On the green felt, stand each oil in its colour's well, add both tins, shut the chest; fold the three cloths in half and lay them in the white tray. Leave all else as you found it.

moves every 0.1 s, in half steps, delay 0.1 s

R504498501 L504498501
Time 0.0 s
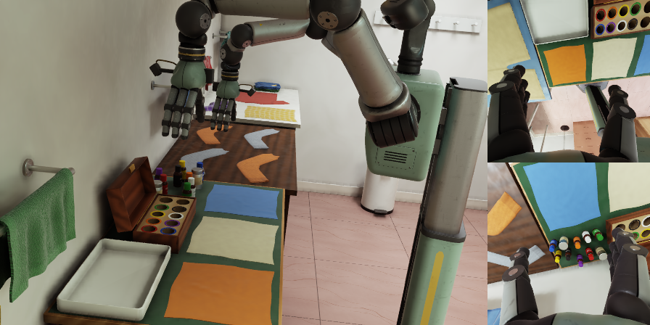C519 R496614678501600501470501405126t500425645i523574647m500574647r477574647e568527695 L475580534500600500530500595126t500576645i523426647m500426647r477426647e549507512

hold
R508498503 B501500501
R511500506 B503501502
R515500507500502500500 B504502503
R517500508 B505502503
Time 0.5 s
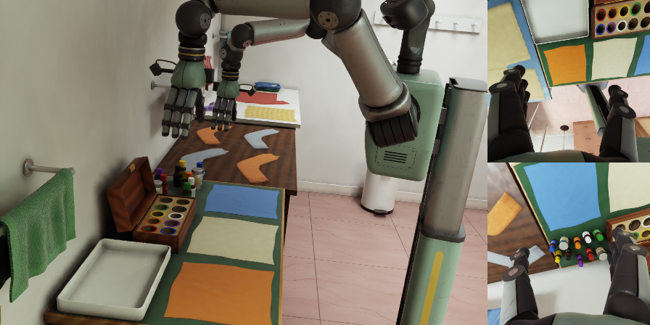C519 R496614678501600501470501405126t500425645i523574647m500574647r477574647e568527696 L475580533500600500530500595126t500576645i523426647m500426647r477426647e548507512

R519498507 B506502504
R525498510500502500500 B507502505
R527498511 B508503506
R530498513500504500500 B510503506
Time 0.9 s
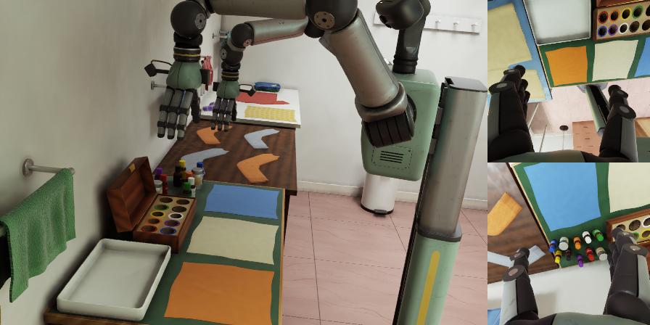C519 R496615678501600501470501405126t500425645i523574647m500574647r477574647e567527699 L473580531501600500529500596126t500576645i523426647m500426647r477426647e547507511

R532498514 L502498501 B511503507
R533500516500502500500 B511504508
R538500517500504500500 B512504508
R541498516 B513504508
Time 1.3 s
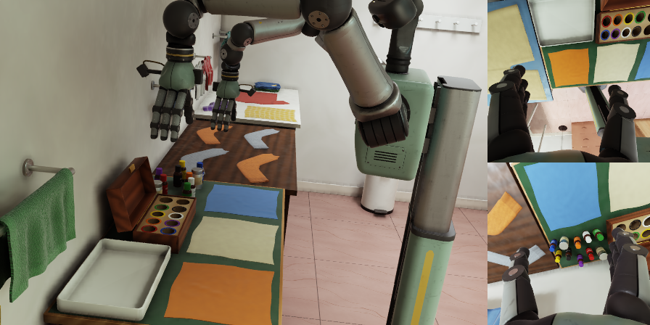C519 R496615678501600501470501405126t500425645i523574647m500574647r477574647e565526703 L469580527501600500526500596126t500576645i523426647m500426647r477426647e543507509

R543496516499504502500 B513505509
R544498519 B514505510
R545500520500504500500 B515505510
R545500520501504498500e529498525 B515505510
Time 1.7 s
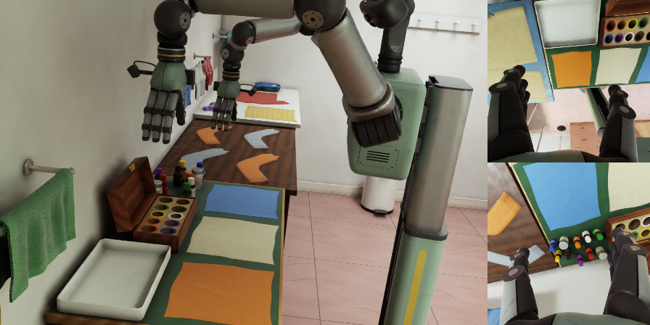C519 R497614678500600501470501405126t500425645i523574647m500574647r477574647e563526709 L465580522501600500524500597126t500576645i523426647m500426647r477426647e540507507

R545498520501504498500e530496523 B515505510
R548498519498504499500e532500527 B516505511
R548498519498504499500 B516505511
R550498521500504500500 B516505511
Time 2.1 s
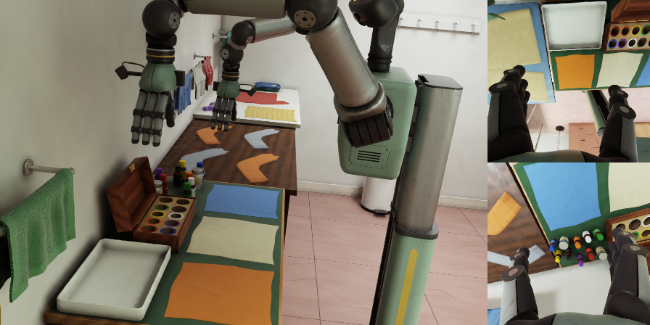C519 R496614678501600501470501405126t500425645i523574647m500574647r477574647e560526714 L460580517501600500520500598126t500576645i523426647m500426647r477426647e535507504

R547500518500506500500 B515505511
R547500518 B515506511
R545498520500504500500 B515505510
R547498518500504500500 B515505510
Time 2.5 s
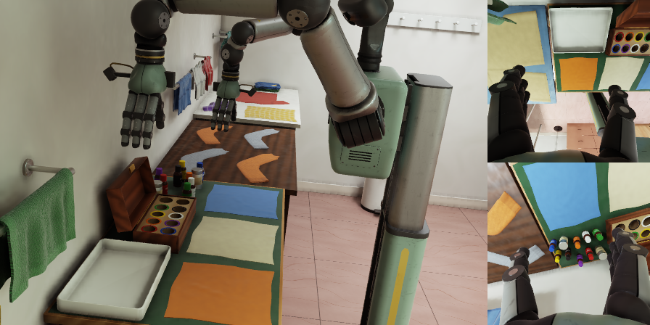C519 R496615678500600501470501405126t500425645i523574647m500574647r477574647e556527718 L455580511501600500517500599126t500576645i523426647m500426647r477426647e531507500

R545500520501504498500 B515505510
R544500519501504498500 B514505510
R539498515500504500500e531504516 B513504509
R539498515 B512504509
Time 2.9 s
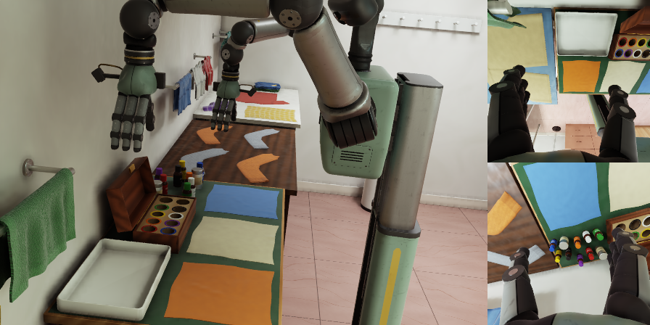C519 R496615678501600501470501405126t500425645i523574647m500574647r477574647e554530722 L451580506501600500514500599126t500576645i523426647m500426647r477426647e527507497

R538498517500502500500 B512504508
R536498515500504500500 B511504508
R529500512 B510503507
R527500511501502498500 B509503506
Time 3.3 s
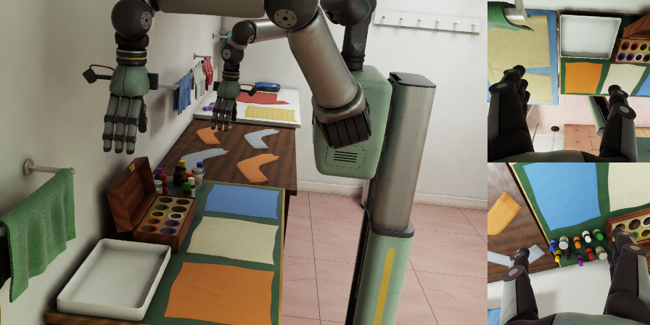C519 R496614677500600501470501405126t500425645i523574647m500574647r477574647e552532724 L448580501501600500512500599126t500576645i523426647m500426647r477426647e524507494

R527498511 B509503505
R524498508500502500500 B507503505
R518498506 B506502504
R516498505500502500500e510498503 B505501503
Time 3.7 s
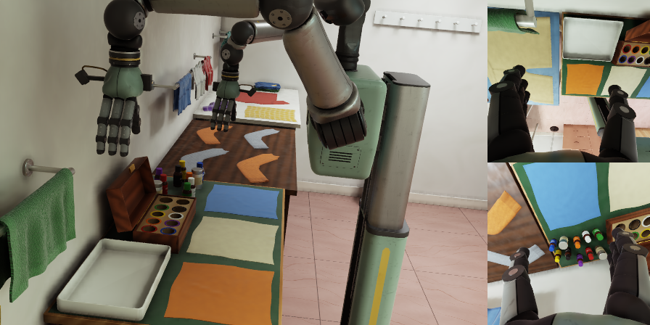C519 R496615677501600501470501405126t500425645i523574647m500574647r477574647e550534726 L446580498501600500510500599126t500576645i523426647m500426647r477426647e522507492

R512498504e507494501 B504501502
R509500505e503498500 B502501502
hold
hold
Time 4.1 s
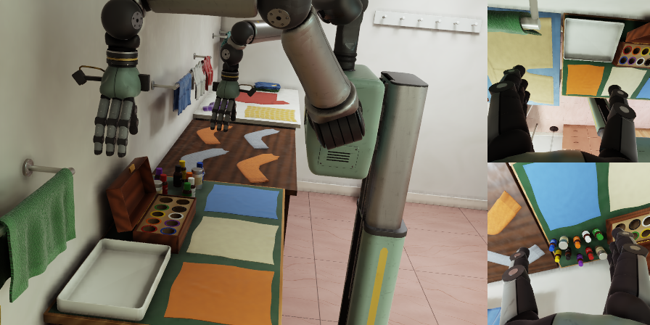C519 R496615677501600501470501405126t500425645i523574647m500574647r477574647e550534726 L445580497501600500509500600126t500576645i523426647m500426647r477426647e521507491

hold
hold
hold
hold
Ri500503499r500503499
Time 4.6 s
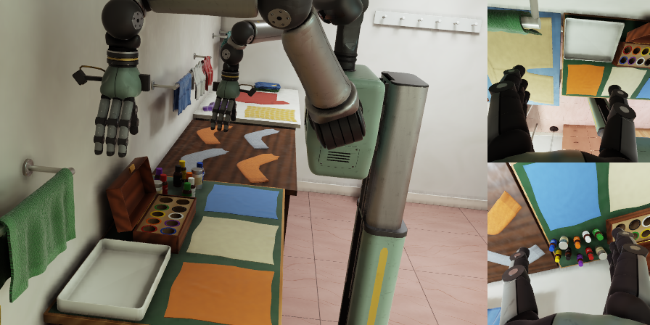C519 R496614677501600501470501405126t500425645i523574647m500574647r477574647e550534726 L445580497501600500509500600126t500576645i523426647m500426647r477426647e521507491

Ri500512495r500512495
Ri500518491r500518491
Ri500518490r500518490
Ri500518487r500518487
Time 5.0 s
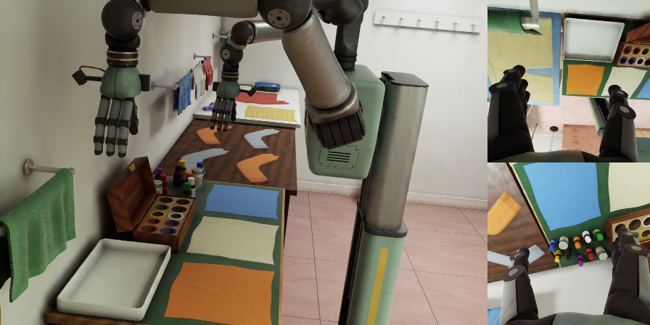C519 R496614677501600501470501405126t500425645i523587641m500574647r477587641e550534726 L445580497501600500509500600126t500576645i523426647m500426647r477426647e521507491

Ri500513490r500513490
hold
Ri500504496r500504496
Rt500501500i500502498r500502498
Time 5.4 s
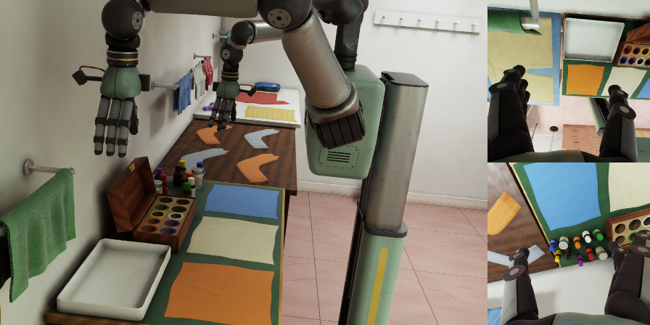C519 R496614677501600501470501405126t500424645i523600631m500574647r477600631e550534726 L445580497501600500509500600126t500576645i523426647m500426647r477426647e521507491

R501500498500498500500t500504500m500496500
R496504495500494500500t500508500m500493500e493488492
R490512490500490500500t500510500m500490500e488480486
R484518485500484500500t500511500m500490500e479482484
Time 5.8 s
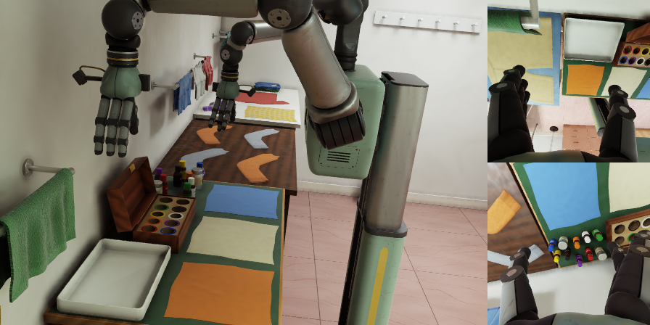C519 R495615677501600501473501404120t500430645i523600632m500568647r477600632e549532724 L445580497501600500509500600126t500576645i523426647m500426647r477426647e521507491

R477526480500476500500t500509500m500489500
R471532475499472502500t500508500m500489500
R468536473499468502500t500506499m500489499
R466538472499466502500t500506499m500489499
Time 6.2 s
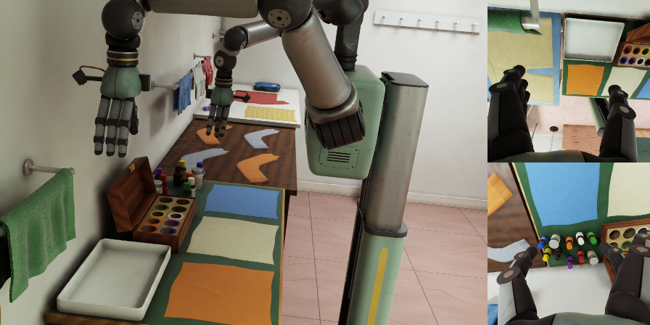C519 R489622672501600501492501400096t500441646i523600632m500555647r477600632e540531720 L445580497501600500509500600126t500576645i523426647m500426647r477426647e521507492

R465538470499466502500t500506500m500489500
R466538469499464502500t500507500m500489500
R466536469502464501500t500508500m500489500
R466536472502466501500t500509500m500488500
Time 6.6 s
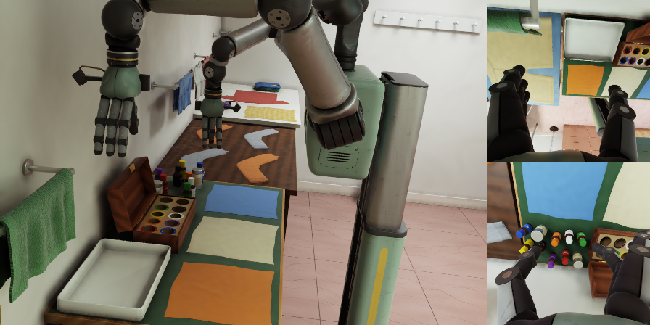C519 R481631665501600501519500402077t500447645i523600632m500542646r477600632e528532713 L445580497501600500509500600126t500576645i523426647m500426647r477426647e521507491

R466538472499466502500t500509500m500488500e452524478
R466538472499466502500t500509500m500495500e453528479
R465540473499466502500t500509500m500495500e451532475
R465538473499466502500t500509500m500497500e454536477
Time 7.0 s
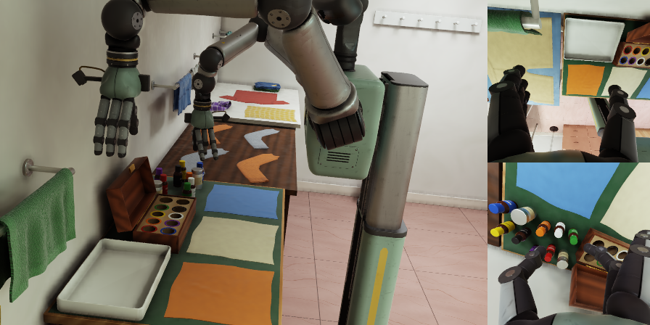C519 R474639660500600501541501409058t500455645i523600632m500531647r477600632e520535709 L445580497501600500509500600126t500576645i523426647m500426647r477426647e521507491

R470540474499470502500t500510500
R476546479499474502500m500499500
R485548486499482502500t500508498i500501499m500487497r500501499
R496548495t500502499i500503497m500499500r500503497
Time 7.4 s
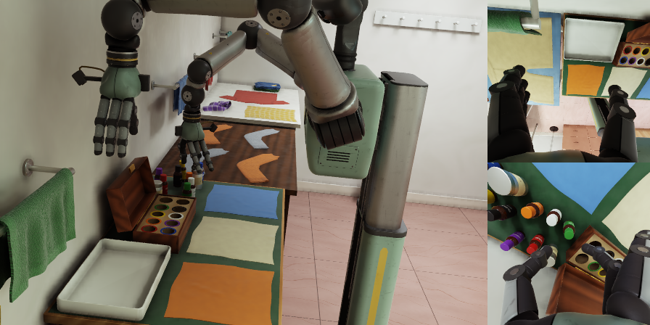C519 R467648654500600500561500421046t500465645i523600632m500528647r477600632e511542704 L445580497501600500509500600126t500576645i523426647m500426647r477426647e521507491

R500538500t500503500
R502524501m500506501
R504512501i500504496r500504496
R503502500r500503497
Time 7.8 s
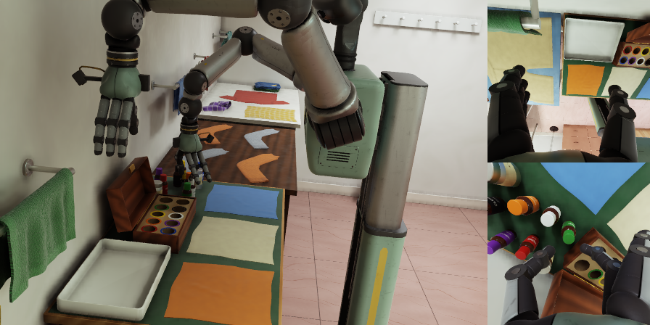C519 R466657653500600500564500423040t500469645i523600632m500526646r477600632e508547703 L445580497501600500509500600126t500576645i523426647m500426647r477426647e521507491

Rt500501500
hold
Rr500503498
hold
Rr500504497
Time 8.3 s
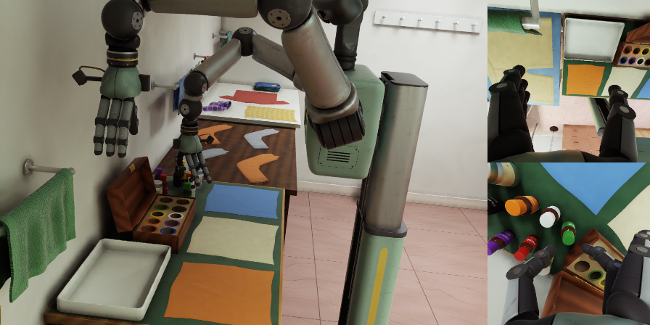C519 R466657653500600500564500423040t500470645i523600632m500528646r477599632e508547703 L445580497501600500509500600126t500576645i523426647m500426647r477426647e521507491

R503496502r500502498
hold
R504498501
Rr500502498
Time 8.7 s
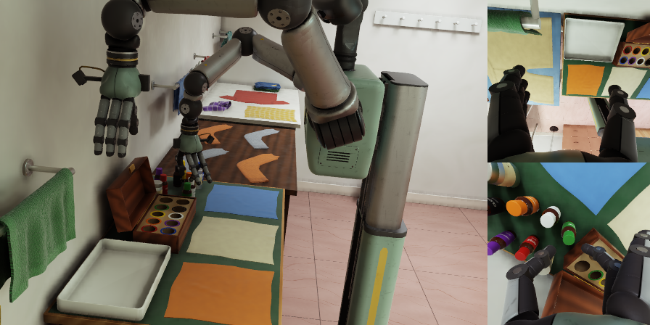C519 R466657654500600500564500423040t500470645i523600632m500528646r477601631e508547703 L445580497501600500509500600126t500576645i523426647m500426647r477426647e521507491

Rr500503497
R502500501t500503500i500503497m500498500r500502498
R502504501t500503499i500503498m500496499
R503510500t500501500m500500501
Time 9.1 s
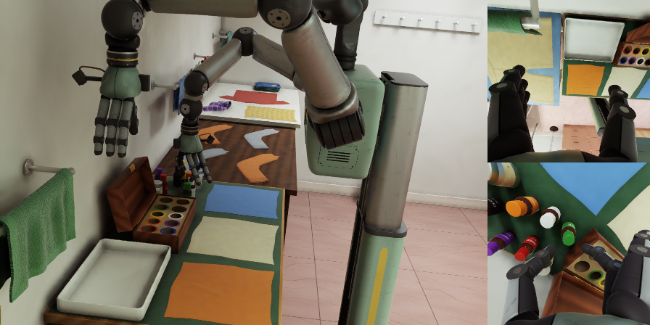C519 R466657654500600500564500423039t500471645i523600632m500527646r477600632e508547703 L445580497501600500509500600126t500576645i523426647m500426647r477426647e521507491

R504518501t500501500m500499500r500503497
R503526502t500506499i500499500m500491498r500502498e491526498
R502528504t500501500i500501499m500499500r500503497e492534501
R503526502r500504496e493530502
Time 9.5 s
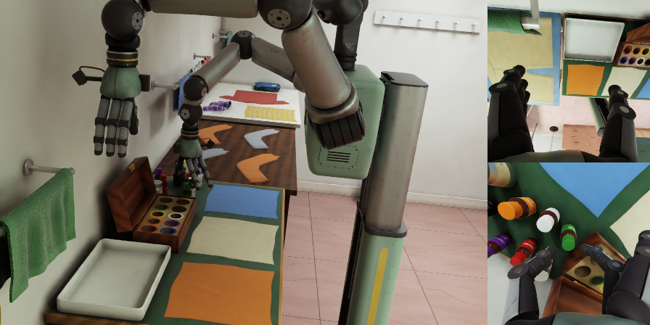C519 R466662654500600500564500423031t500474644i523601630m500522645r477599633e507550703 L445580497501600500509500600126t500576645i523426647m500426647r477426647e521507491

R503516502r500504496
R504510501
R503504500
hold
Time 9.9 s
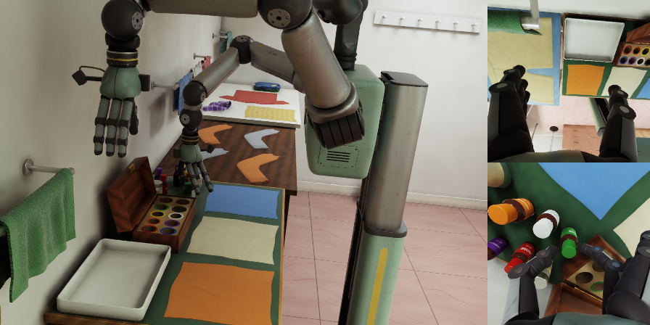C519 R467666654500600500564500423034t500473645i523603629m500525646r477598633e507554704 L445580497501600500509500600126t500576645i523426647m500426647r477426647e521506491

hold
Rm500499500
Rt500503500m500496500
Rt500504500m500495500
Rt500504500m500495500
Rt500504500m500495500
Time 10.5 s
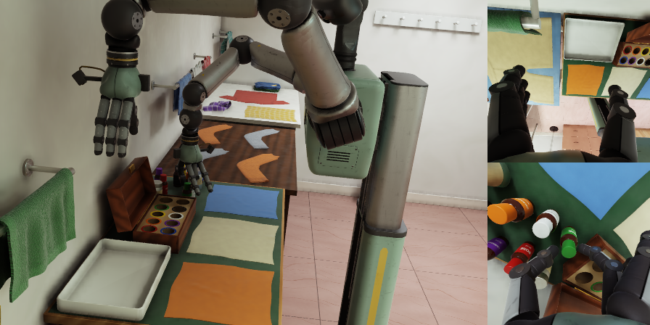C519 R467666654500600500564500423028t500476645i523603629m500522647r477598633e506555704 L445580497501600500509500600126t500576645i523426647m500426647r477426647e521506491

Rt500504500m500495500
Rt500504500m500495500
Rt500504500m500495500
Rt500499500m500499500
Rt500504499i500498502m500492497r500503497
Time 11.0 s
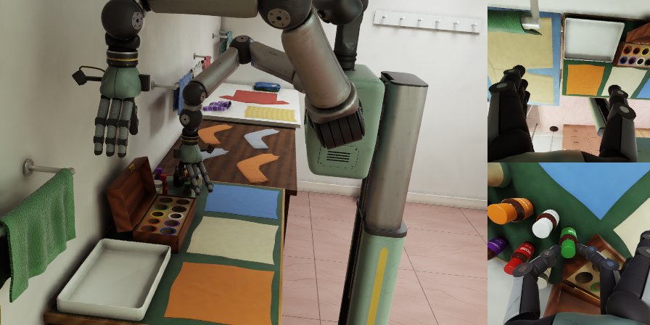C519 R467666654500600500564500423020t500480645i523603629m500517647r477598633e506554704 L445580497501600500509500600126t500576645i523426647m500426647r477426647e521506491

Rt500509497i500494505m500485494r500499500
Rt500513495m500481491r500497503
Ri500494505m500482492r500496503
Rt500513495i500494505r500496503
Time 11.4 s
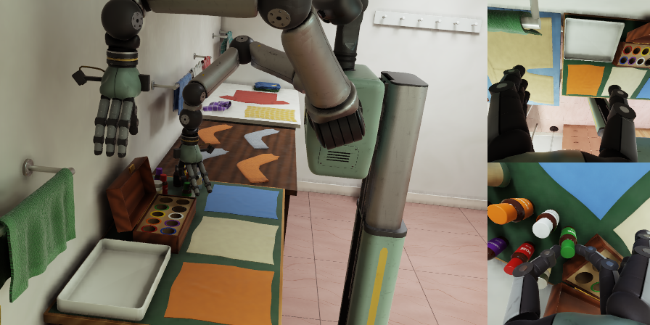C519 R467666654500600500564500423017t500480644i523597634m500515646r477594636e506555704 L445580497501600500509500600126t500576645i523426647m500426647r477426647e521506491

Ri500494505r500496503
Ri500493505r500495503
Rr500497502
hold
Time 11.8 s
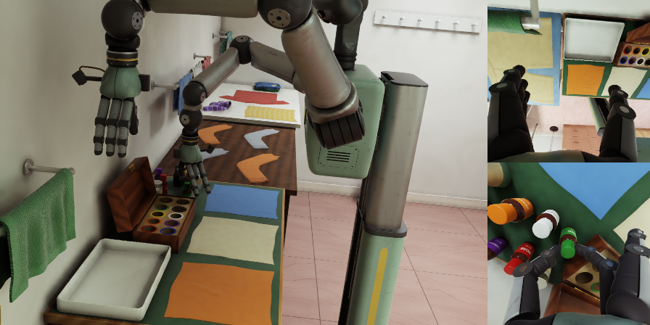C519 R467666654500600500564500423017t500481644i523589640m500515646r477589640e506555704 L445580497501600500509500600126t500576645i523426647m500426647r477426647e521506491

R502494501i500496502r500497502
R502488501
R503478500i500496502r500498501
R503468500i500495503
R503456502
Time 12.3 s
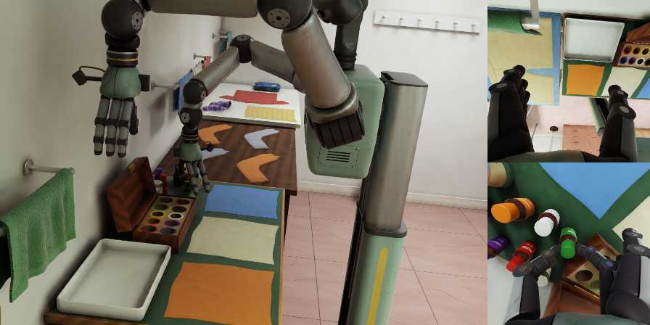C519 R467663654500600500564500423017t500481644i523585642m500515646r477586642e508552704 L445580497501600500509500600126t500576645i523426647m500426647r477426647e521506491

R503446502i500496502r500498501
R501436496
R497432488
R489450469i500499500r500497501e487468467
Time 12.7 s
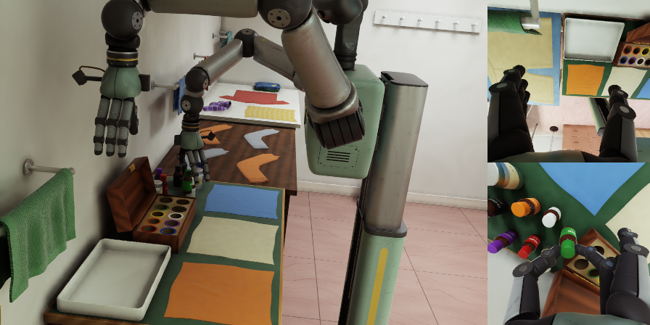C519 R467652654500600499564500423017t500481644i523581644m500515646r477585642e510548705 L445580497501600500509500600126t500576645i523426647m500426647r477426647e521506491

R479476446e468480447
R473494434i500498501r500497501e458498440
R471498430m500482493r500496502
R473498434
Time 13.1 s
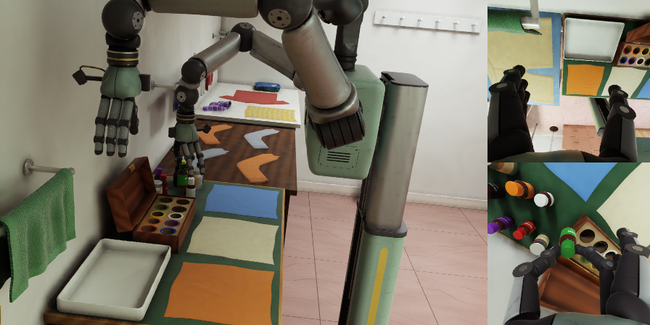C519 R461646641500600500564500423017t500481644i523579645m500515646r477581643e503544693 L445580497501600500509500600126t500576645i523426647m500426647r477426647e521507491

R475498435500500500500
R475498435
R475498438
R479500446
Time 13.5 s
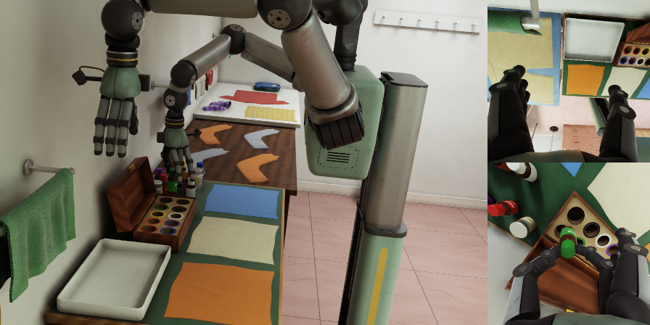C519 R455646626500600500564500423017t500481644i523578645m500515646r477578645e496545679 L445580497501600500509500600126t500576645i523426647m500426647r477426647e521507491

R483502457
R489510471
R497520488
R501520498
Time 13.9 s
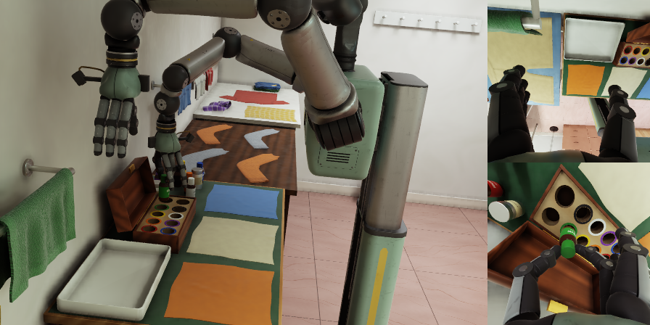C519 R451647618500600500564500423017t500481644i523578645m500515646r477578645e493547673 L445580496501600500509500600126t500576645i523426647m500426647r477426647e521507491

R502514501
R502508501
hold
hold
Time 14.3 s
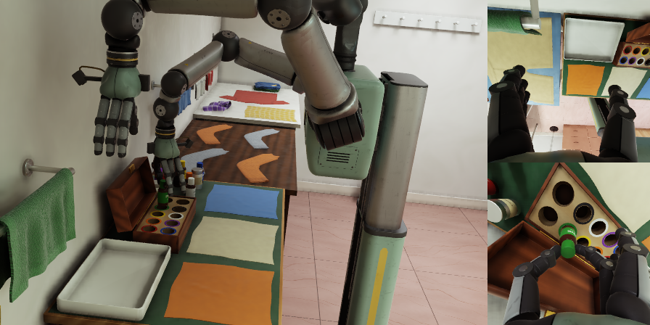C519 R451651618500600500564500423017t500481644i523578645m500515646r477578645e492549672 L445580497501600500509500600126t500576645i523426647m500426647r477426647e521507491

hold
R500498503
R499500502497500500500
R499504502
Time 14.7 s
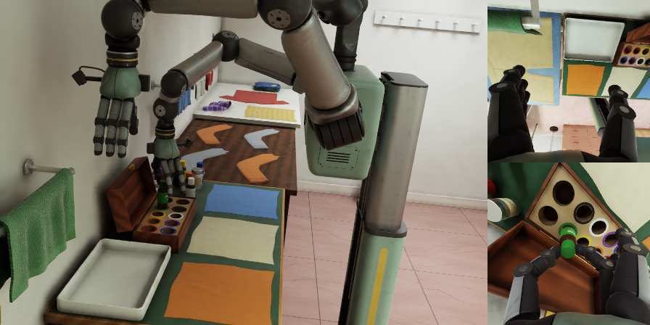C519 R451651617500600500564500423017t500481644i523578645m500515646r477578645e492549672 L445580497501600500509500600126t500576645i523426647m500426647r477426647e521507491

R499506502497500500500e498502496
R502508501
R503508502
R503510502
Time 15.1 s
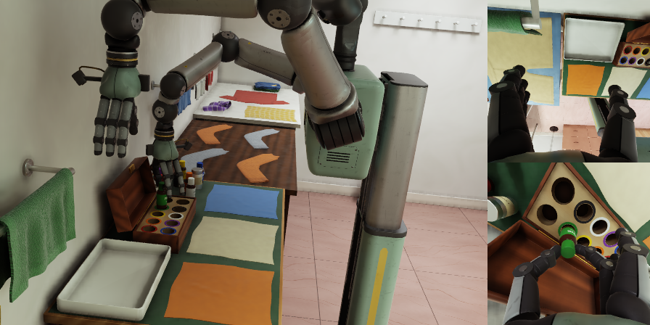C519 R450653617500600498564499423017t500481644i523578645m500515646r477578645e492550673 L445580497501600500509500600126t500576645i523426647m500426647r477426647e521507491

R502510501
R502512501
R503516502
R503520502
